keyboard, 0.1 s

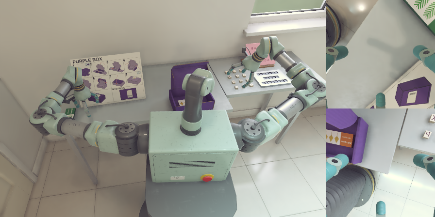R 419 704 931, -30 93 23, 94 33 -10, 110, tips 0 -63 146, 55 32 147, -55 32 147. L -448 828 820, 0 100 3, -98 0 19, 110, tips 0 63 147, 54 -32 146, -55 -32 146. Base. Camera 1724, -1 72 70, 100 2 0

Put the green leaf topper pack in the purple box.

R> x1 L> a23 f1 w1 q3
